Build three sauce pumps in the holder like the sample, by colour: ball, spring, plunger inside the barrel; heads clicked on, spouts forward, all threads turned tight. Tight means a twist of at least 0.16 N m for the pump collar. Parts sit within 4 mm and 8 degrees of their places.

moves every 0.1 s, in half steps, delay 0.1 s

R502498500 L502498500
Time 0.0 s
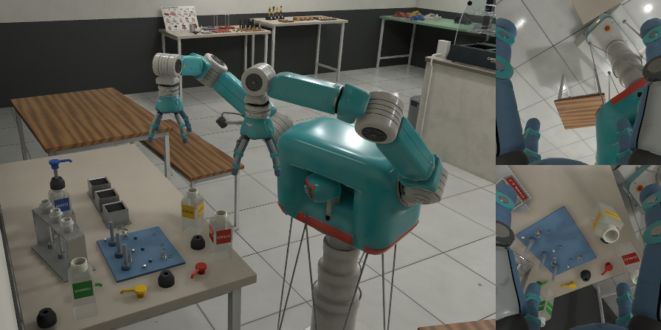C523 R443633612500600499570500429126t500427623i572500623m500572623r428500623e470597678 L508625537500600500431500572126t500573623i573500623m500427623r427500623e576586516

R502492500 L502492502
R502482502e489502502 L502482502e496498491
R502466502e483496503 L504466503e493490486
R502456502e485484501 L502456502e492478490
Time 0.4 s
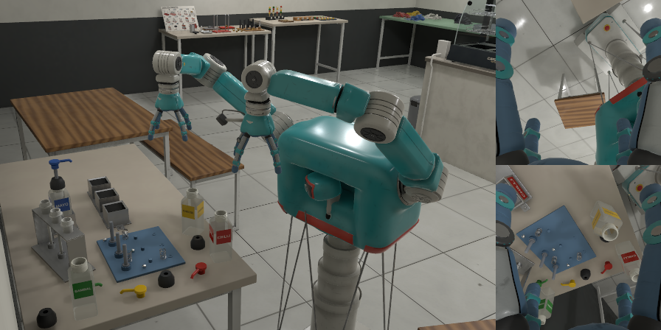C523 R443630612500600499570500429126t500427623i572500623m500572623r428500623e469597678 L508622537500600500431500572126t500573623i573500623m500427623r427500623e575586516

R504446503e488474498 L502446502e493472496
R502442502e491470496 L502442502e492468500
R500450502e494468497 L502450500e496468499
R500456500e494468499 L500456500e496468499
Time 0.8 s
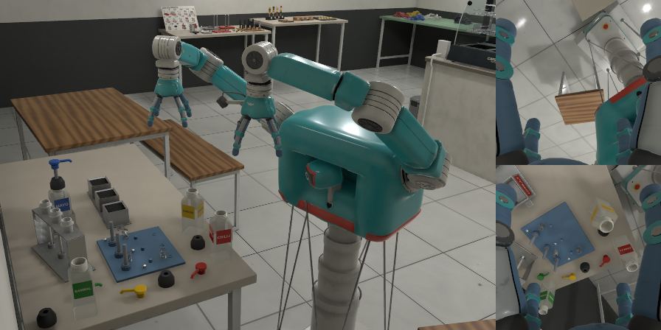C523 R443619613500600499570500429126t500427623i572500623m500572623r428500623e466592677 L508611537500600500431500572126t500573623i573500623m500427623r427500623e574580515

R502454500e494468499 L502456500e496466499
R502456500e494468499 L502458502e498466500
R502458500e494470499 L502458502e496468499
R500458500e494470499 L500458500e496470499
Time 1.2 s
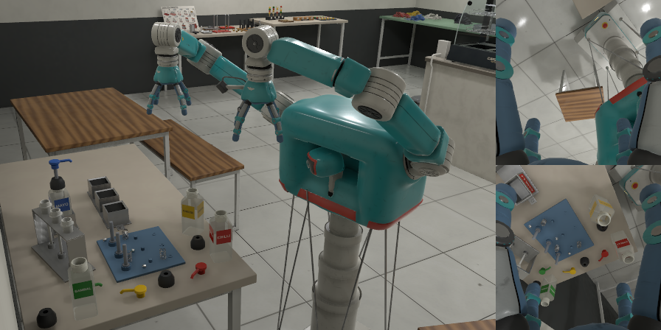C523 R443610613500600499570500429126t500427623i572500623m500572623r428500623e465585677 L508602537500600500431500572126t500573623i573500623m500427623r427500623e573573515

R500458500e494470499 L500458500e496468499
R502458500e493474496 L500458500e496470497
R502466500e490478498 L502466500e495472493
R500478500e490486500 L502478500e496482491
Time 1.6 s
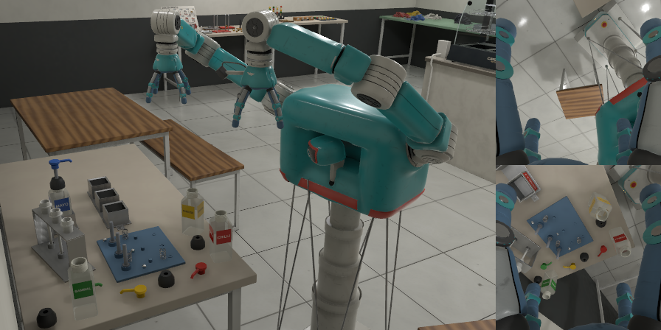C523 R443601612500600499570500429126t500427623i572500623m500572623r428500623e463579676 L508593537500600501431500572126t500573623i573500623m500427623r427500623e572566515

Re492500498 Le495496493
hold
hold
L502494502
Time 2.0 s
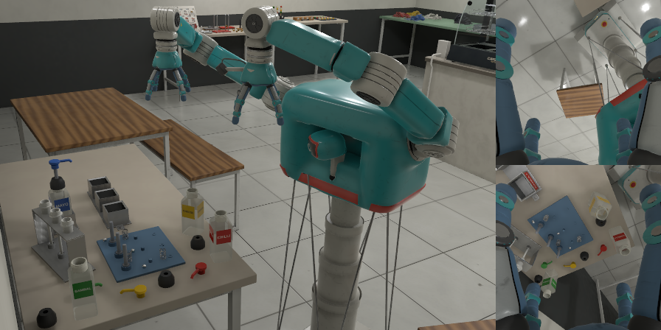C523 R443600612500600499570500429126t500427623i572500623m500572623r428500623e462578675 L508592537500600500431500572126t500573623i573500623m500427623r427500623e572564513

hold
R504500501500498500500t500502501i498500501m500498501r502500501 L502498500
R507508493500494500500t500507502i489500503m500489503r511500503 L509506498
R515518485500488500500t500504500i496500500m500496500r504500500 L518520489e520500473
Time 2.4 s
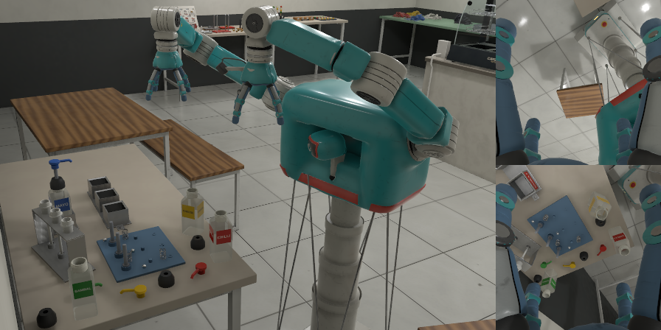C523 R443600612500600499571500429126t500428624i572500624m500572624r428500624e462578675 L508592537500600500431500572126t500573623i573500623m500427623r427500623e572564513

R523528474500480500500t500510503i485500504m500485504r515500504 L532538480
R529534469500474500500t500497499i504500498m500504498r496500498 L542554472
R529538465500472500500t500501499i500500498m500500498r500500498 L550566465
R529540465500474500500 L554572462
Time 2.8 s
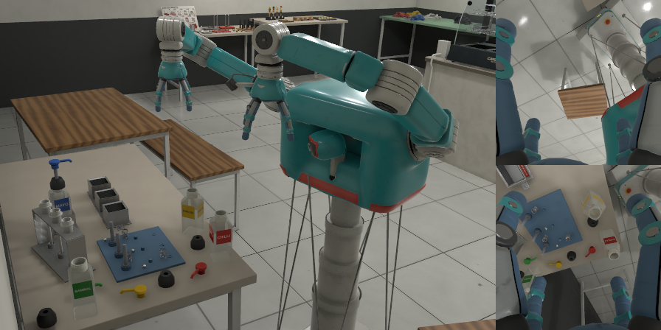C523 R448607606500600500581500441116t500434625i563500626m500563626r437500626e461579674 L515602532500600500431500572126t500573623i573500623m500427623r427500623e578566504

R531538465500474500500t500502498 L558574463
R531540467500474500500t500504499i497500499m500497499r503500499 L558574465
R531540467498472500500t500504500i496500500m500496500r504500500 L558574465
R529540467498472500500t500505500i495500500m500495500r505500500 L556574464
